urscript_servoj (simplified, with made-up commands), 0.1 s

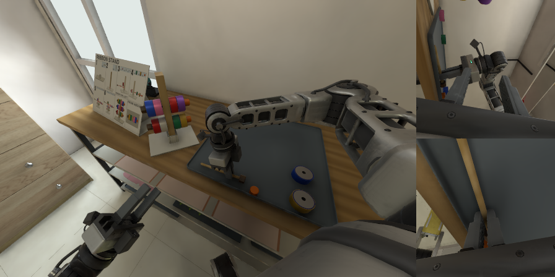R joints 83 48 -96 118 -91 96 30, 335 -203 21, -20 -17 -97, 65 -76 0, 7. L joints -8 43 -38 122 -5 27 -64, 322 34 94, 44 -84 33, -27 23 94, 46. Torso joints 335. Base. Head -23 42. Camera 117 -33 415, 69 -29 -67, -39 -92 0
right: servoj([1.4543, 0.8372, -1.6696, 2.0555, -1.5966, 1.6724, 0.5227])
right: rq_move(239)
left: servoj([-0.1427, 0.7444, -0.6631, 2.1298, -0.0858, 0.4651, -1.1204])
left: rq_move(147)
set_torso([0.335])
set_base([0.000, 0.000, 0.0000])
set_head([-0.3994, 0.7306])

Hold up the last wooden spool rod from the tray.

right: servoj([1.4880, 0.8398, -1.6423, 2.0670, -1.5517, 1.7080, 0.5294])
right: rq_move(255)
set_base([0.000, 0.000, 0.0003])
